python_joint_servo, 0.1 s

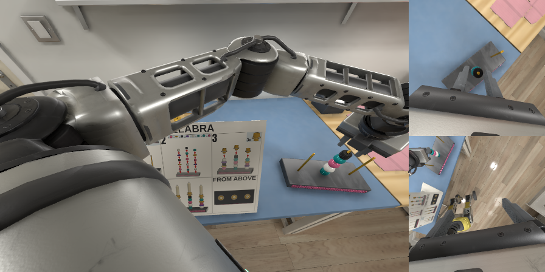R joints -9 137 38 86 -42 110 -154, 346 -313 523, 0 0 -100, 0 -100 0, 110. L joints 91 -3 -100 59 -105 67 55, 588 -71 175, 42 -9 -90, -21 -98 0, 36. Torso joints 465. Base. Head 44 48. Camera 97 55 517, 48 47 -74, 70 -72 0
right.servo_j([-0.157, 2.390, 0.670, 1.509, -0.728, 1.918, -2.689])
right.gripper.move(0.110)
left.servo_j([1.592, -0.050, -1.745, 1.031, -1.825, 1.161, 0.959])
left.gripper.move(0.036)
torso.move(0.465)
base.move(0.000, 0.000, 0.000)
head.move(0.769, 0.833)

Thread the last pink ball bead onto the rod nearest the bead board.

right.servo_j([-0.159, 2.392, 0.671, 1.508, -0.727, 1.917, -2.689])
left.servo_j([1.638, 0.032, -1.742, 1.146, -1.828, 1.222, 1.081])
head.move(0.767, 0.832)
